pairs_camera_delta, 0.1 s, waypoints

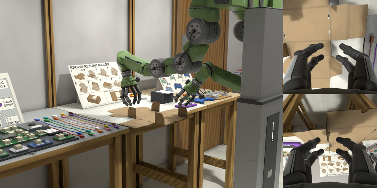R 228 48 2014, -48 70 52, -67 9 -73, 41, tips 18 -32 147, 18 25 146, -18 25 146, -18 -25 147. L -49 48 1981, 20 98 5, -71 18 -68, 41, tips 18 32 147, 18 -24 147, -18 -24 147, -18 25 147. Base. Camera 500, 0 -98 -18

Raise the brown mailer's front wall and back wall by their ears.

R: position x=+11 y=+27 z=+0 rotation rx=+1.0 ry=-0.6 rz=+1.6 grip=-25 thumb thumb_x=+0 thumb_y=+10 thumb_z=-2 index index_x=+0 index_y=-10 index_z=-3 middle middle_x=+0 middle_y=-11 middle_z=-3 ring ring_x=+0 ring_y=+11 ring_z=-3 | L: position x=-6 y=+29 z=+7 rotation rx=-0.1 ry=-1.2 rz=+0.0 grip=-25 thumb thumb_x=+0 thumb_y=-10 thumb_z=-2 index index_x=+0 index_y=+10 index_z=-3 middle middle_x=+0 middle_y=+10 middle_z=-3 ring ring_x=+0 ring_y=-11 ring_z=-3 | base forward=+0 left=+0 turn_left=+0.0
